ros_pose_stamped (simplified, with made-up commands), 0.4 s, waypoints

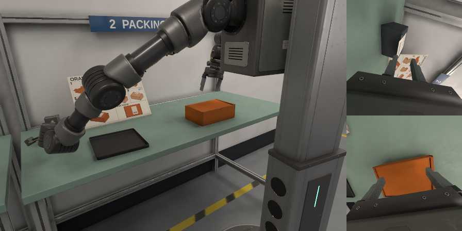R 542 -36 161, 14 20 -97, 18 -97 -18, 109. L 454 766 107, 99 1 -17, 17 4 99, 35. Base. Camera -543 632 434, 88 -35 -32, -38 -92 -3
right_pose: {position: {x: 0.5423, y: -0.0362, z: 0.1611}, orientation: {x: -0.989, y: -0.082, z: -0.076, w: 0.095}}
right_gripper: {position: 0.1094}
left_pose: {position: {x: 0.4537, y: 0.7664, z: 0.1066}, orientation: {x: 0.527, y: 0.553, z: 0.451, w: 0.461}}
left_gripper: {position: 0.0347}
base: {forward: 0.0000, left: 0.0000, turn_left: 0.000}

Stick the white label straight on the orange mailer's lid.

right_pose: {position: {x: 0.5431, y: -0.0360, z: 0.1605}, orientation: {x: -0.989, y: -0.082, z: -0.076, w: 0.095}}
left_pose: {position: {x: 0.4880, y: 0.7660, z: 0.0782}, orientation: {x: 0.522, y: 0.557, z: 0.456, w: 0.457}}
left_gripper: {position: 0.0237}
base: {forward: -0.0001, left: 0.0000, turn_left: 0.000}
